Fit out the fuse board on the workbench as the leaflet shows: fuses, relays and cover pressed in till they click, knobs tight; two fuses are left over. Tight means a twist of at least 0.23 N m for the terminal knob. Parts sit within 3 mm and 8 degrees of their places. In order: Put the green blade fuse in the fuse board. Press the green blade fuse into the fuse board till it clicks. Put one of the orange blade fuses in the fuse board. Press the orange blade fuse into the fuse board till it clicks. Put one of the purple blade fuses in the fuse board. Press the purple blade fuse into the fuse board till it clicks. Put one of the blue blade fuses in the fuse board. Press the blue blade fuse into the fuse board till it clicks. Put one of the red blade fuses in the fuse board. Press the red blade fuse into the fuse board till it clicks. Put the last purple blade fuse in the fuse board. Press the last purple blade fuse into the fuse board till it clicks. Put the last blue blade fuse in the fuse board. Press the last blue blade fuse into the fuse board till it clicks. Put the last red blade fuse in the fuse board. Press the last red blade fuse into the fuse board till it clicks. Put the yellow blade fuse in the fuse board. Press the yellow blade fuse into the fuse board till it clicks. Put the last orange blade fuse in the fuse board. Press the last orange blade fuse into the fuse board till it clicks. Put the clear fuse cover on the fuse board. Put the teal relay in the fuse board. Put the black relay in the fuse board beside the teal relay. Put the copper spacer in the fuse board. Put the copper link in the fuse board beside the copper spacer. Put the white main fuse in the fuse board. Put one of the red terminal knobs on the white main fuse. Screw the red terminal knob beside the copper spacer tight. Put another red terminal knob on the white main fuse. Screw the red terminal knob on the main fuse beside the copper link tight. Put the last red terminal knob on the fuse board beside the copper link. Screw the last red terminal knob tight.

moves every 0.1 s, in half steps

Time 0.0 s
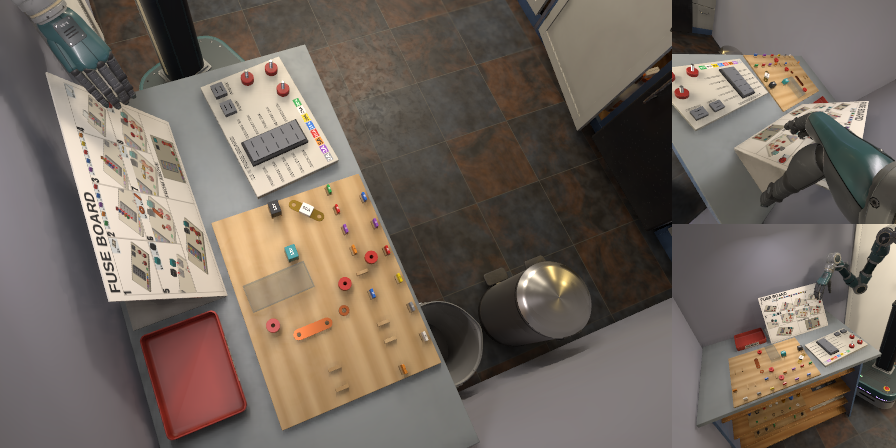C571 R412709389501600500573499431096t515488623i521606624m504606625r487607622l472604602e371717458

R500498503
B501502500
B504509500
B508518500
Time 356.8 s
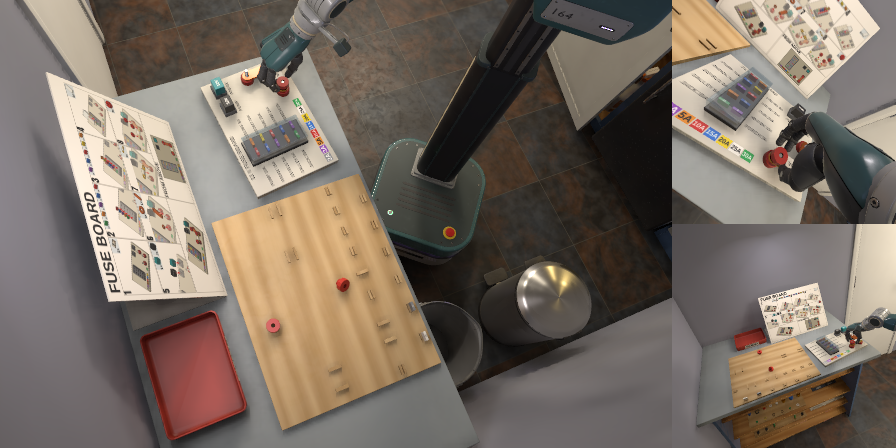C571 R491745417499600500418499442026t505527622i524568625m506568624r490542557l478541552e572692486

R501498498497406498500t509495502m501503501r500498507l500498505e415414549
R502496497496408500500t505499501
R499496497497434501500r499500504l500500502
R499496497497470501500r500500502l501500502
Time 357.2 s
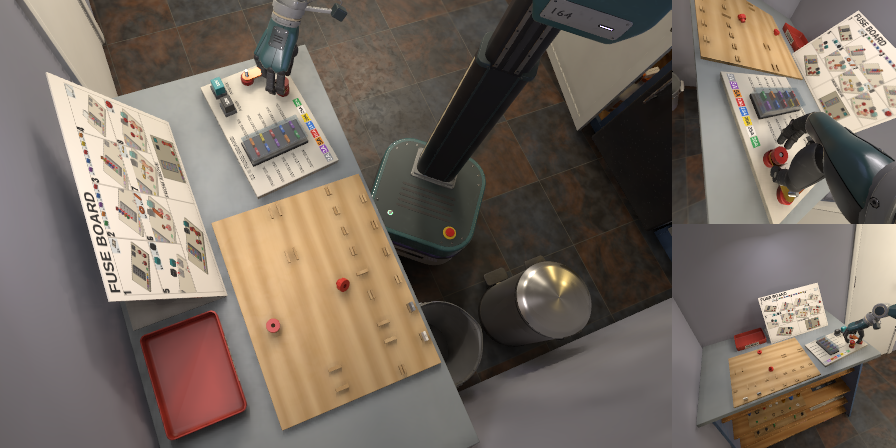C571 R490744416499600499465499406034t514522624i524571625m507571625r490540564l478539556e555676494

Rr500500502
Rl500500502
Rr500500501
Rl500500501
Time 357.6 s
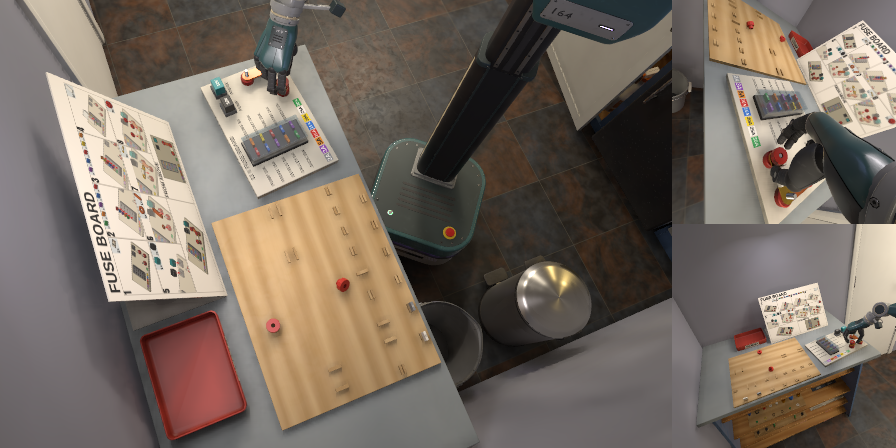C571 R490744416499600498468498405034t514522624i524571625m507571625r490540566l479539559e555676494

hold
hold
Rt501503501i500498501m500496500
Rt501509501i500492501m500490500e503512495
R501500498t500512500i500489500m500489500
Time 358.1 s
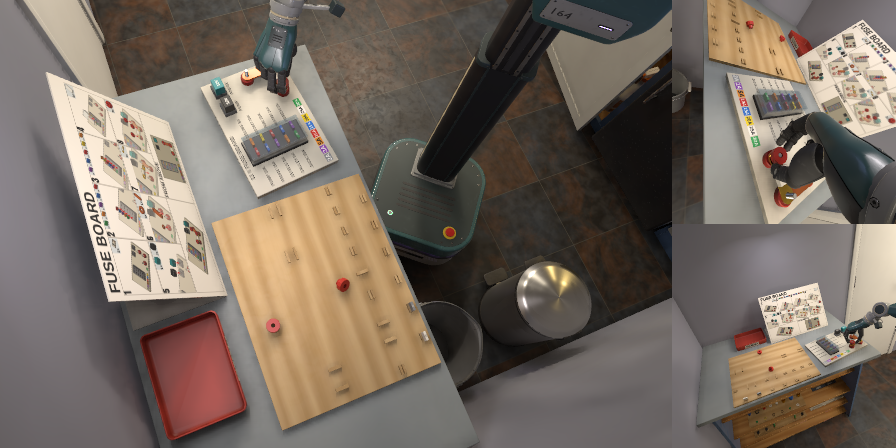C571 R490744416499600498468498405024t515527625i524566626m507565626r490540566l479539559e555677493

Rt500507499i500497499m499497499e503510495
Rt502520493i499493497m499491495r500500498l500501499
Rt503531487i498487495m499486492r500500497l501500497
Rt503528488i498488495l501500497
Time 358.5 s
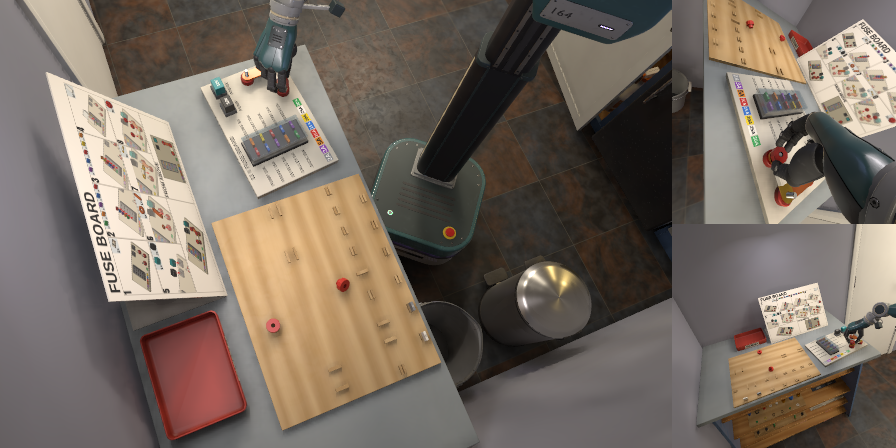C571 R490744417500600498468498405019t516530624i524565625m506564625r490540564l479539557e556678493

Rt502530487i497484495m499483493r500500497l501500498
Rt502534485i497482494m499482492r500500497l500500498
Rt502530488i498484495m500484493l500500498
Rt502529488i498486495r500500497l500500498
Rt502530487i498485495l500501498
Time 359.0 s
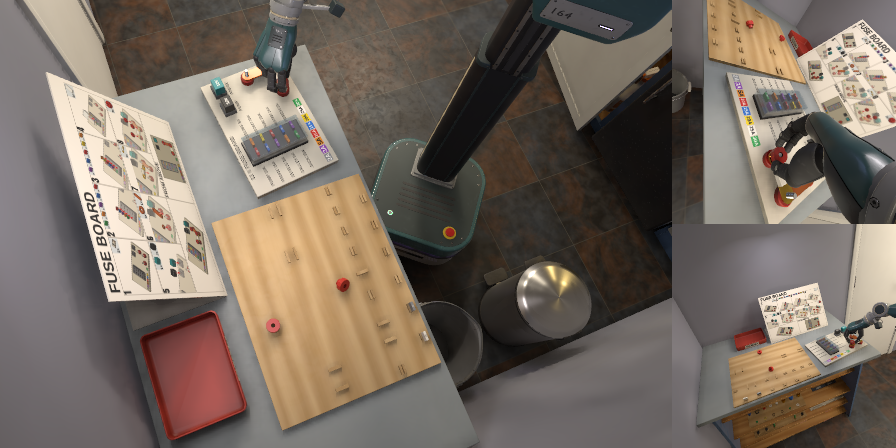C571 R490744416500600498468498405019t516530624i524564625m506564625r491540559l479539554e556678493

Rt502535484i497483494m499483492r500501497l500501498
Rt502538482i497481493m499481491l500501498
R502500497502508501500t503540480i496480492m499479490
R501500498502532501500r499501499l500501499
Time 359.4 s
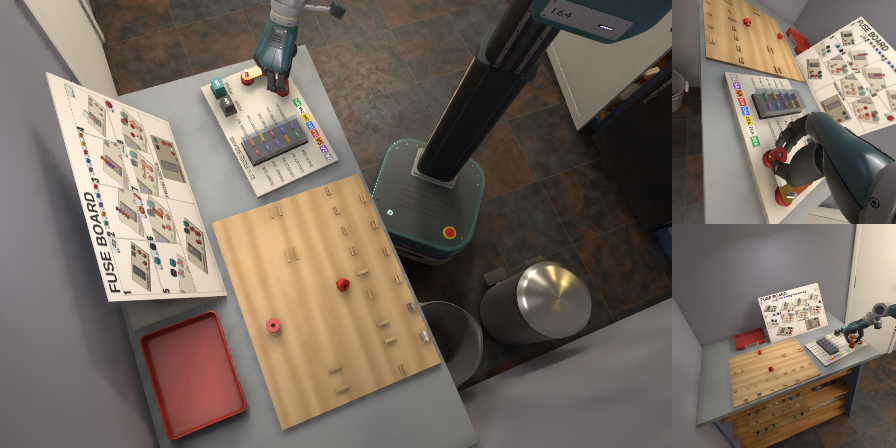C571 R490744416499600498463498407019t515530624i524563625m507564625r491541557l479541552e557678493

R501502498502554501500e547536490
R499504497502564501500r499501499
R498504499502566501500
R496504500502568501500t511540480i497483493m498478489r500501499
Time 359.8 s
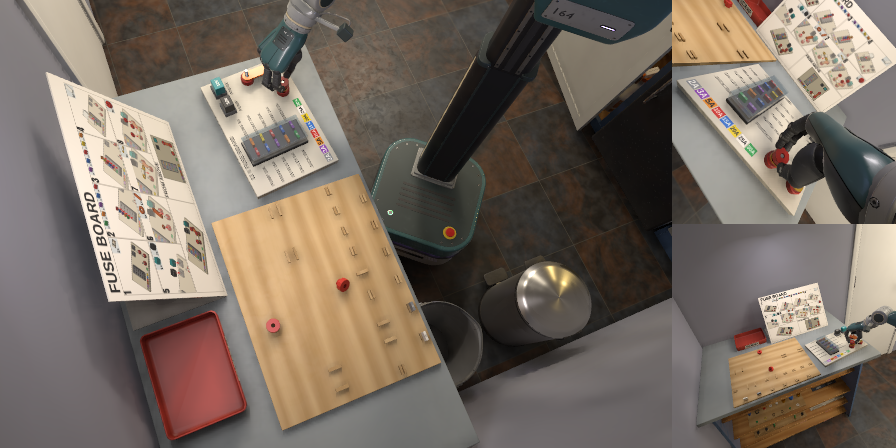C571 R491745416499600498427498432017t506531623i524561624m507565625r490542556l478541551e569688489

R496504500502568501500t515539481i497485494
R496504503503570499500e548568435
R495502504503562499500t521537482i498487495e523542455
R500502500500536500500t521535483i497484494m499480490
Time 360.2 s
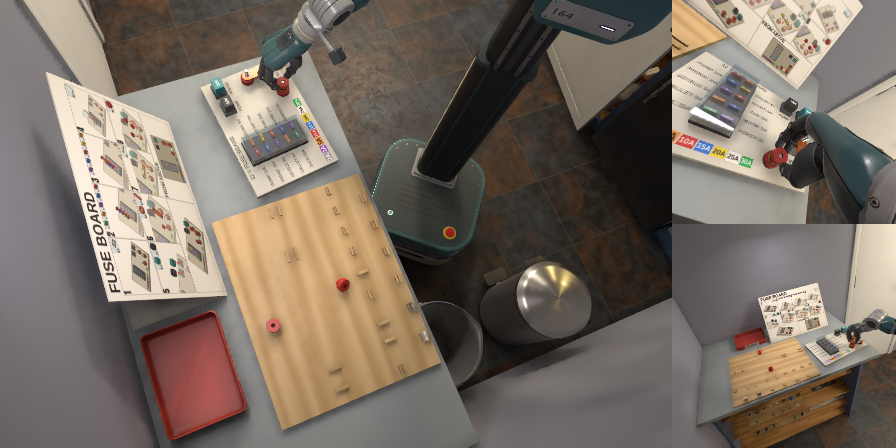C571 R490745417498600499405498470014t505533622i524562625m507561624r490543556l478541551e579701477

Rt522535484i497484494m499482492
Rt520534484m498485492
Rt519532485
Rt514522492i498489496m498489495
Rt504505499i499497499m499497499
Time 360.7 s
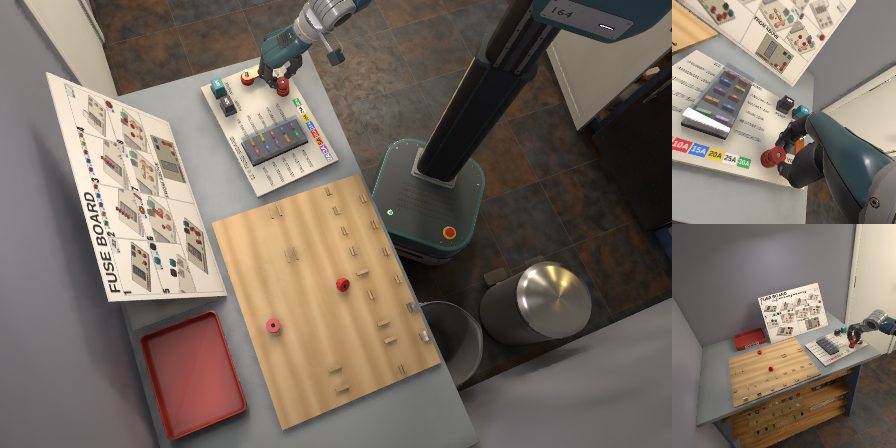C571 R490745418498600499404498472015t507532623i524563625m509561624r490543556l478541551e580702476

Rt500499500i500501500m500501500
Rt500499500i500501500m501502500
Rt501499500i500502500m501502500
R506502494501500498500t502498500i500502500m501502500
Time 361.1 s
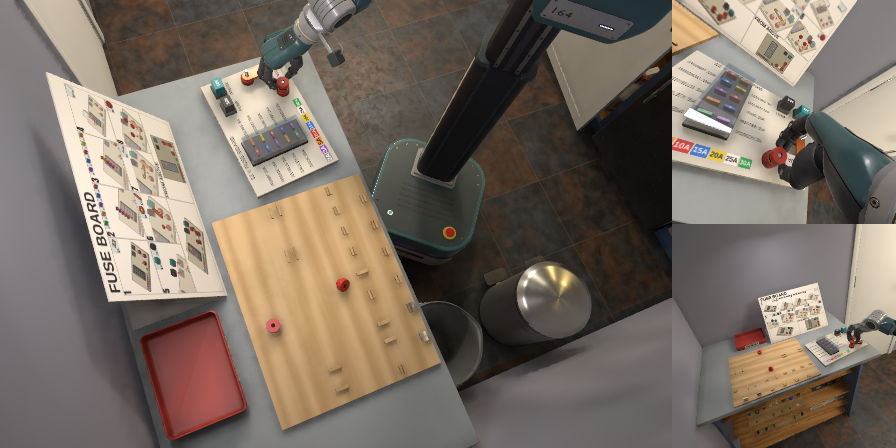C571 R490745417498600499404498472020t505530623i524565625m509564625r490543556l478541551e580702476

Rt505493501i500507500m500506500r500499502l500499502
Rt508489501i500509500m498510500r500497503l501497503
R501500498t508491501i500506500m498509500r500498506l501498505
Rt505496501m498504500r500499504
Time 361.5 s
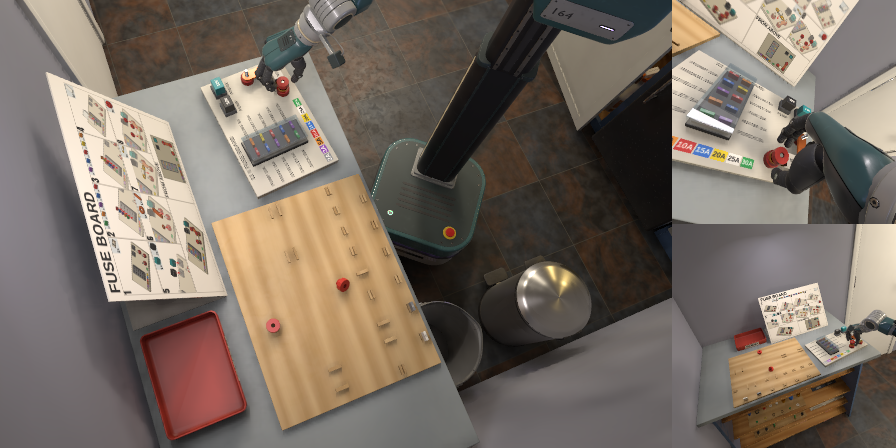C571 R490745417499600499404499472040t513519624i524573625m508574625r490540561l479539555e579702476

R501496498l500500502e490492510
R501482498t501501500m499499500r500500502l500500502e479480525
R503468495500498500500r500500502e468472533
R507456483500492500500r500500502
